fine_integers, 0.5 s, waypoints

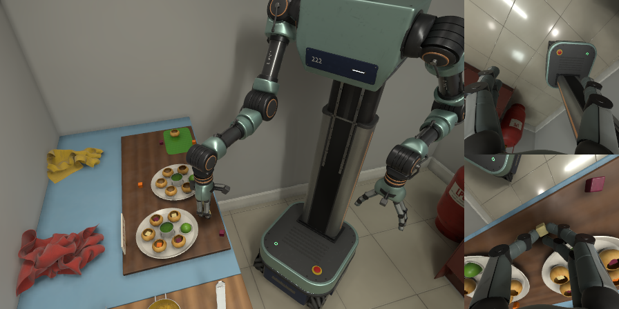R 548 -188 36, 0 0 -100, 85 52 -1, 7, tips 0 -13 145, 12 15 147, -12 8 146. L 189 271 43, 0 0 -100, 0 -100 0, 126, tips 0 75 145, 12 -74 147, -12 -74 147. Base. Camera 1034 341 859, -59 -50 -63, -64 77 -1
54847,-18811,3621,-15348,-27380,69,714,0,-1288,14506,1151,1456,14699,-1152,816,14605,18915,27069,4324,-31410,14,35,12610,0,7514,14544,1151,-7409,14653,-1152,-7409,14653,0,0,0

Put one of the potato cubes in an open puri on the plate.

52551,-24231,8133,-14964,-27641,-28,0,0,-883,14377,1152,961,14508,-1152,607,14568,18916,27070,4329,-31400,14,39,12610,0,7515,14544,1152,-7410,14652,-1151,-7409,14652,14,-4,0
